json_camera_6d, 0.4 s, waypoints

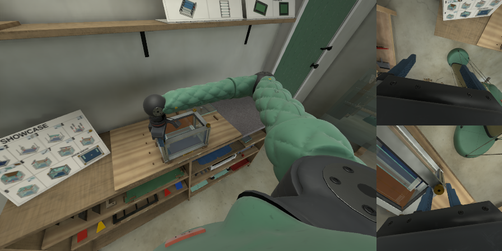R -126 76 618, -1 73 69, -3 69 -73, 34. L -731 46 92, 0 73 69, 89 -31 33, 110. Base. Head -27 43. Camera 1534, 0 -72 -69
{"right": {"position": [-0.126, 0.076, 0.618], "rotation": [1.000, 0.023, -0.014, -0.026, 0.688, -0.725], "gripper": 0.034}, "left": {"position": [-0.731, 0.046, 0.092], "rotation": [-0.452, -0.615, 0.646, 0.892, -0.310, 0.330], "gripper": 0.110}, "base": [0.000, 0.000, 0.000], "head": [-0.470, 0.756]}

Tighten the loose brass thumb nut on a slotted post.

{"right": {"position": [-0.126, 0.076, 0.619], "rotation": [0.977, 0.150, -0.152, -0.213, 0.671, -0.710], "gripper": 0.000}, "left": {"position": [-0.731, 0.046, 0.092], "rotation": [-0.453, -0.616, 0.645, 0.892, -0.309, 0.330], "gripper": 0.110}, "base": [0.000, 0.000, 0.000], "head": [-0.467, 0.755]}
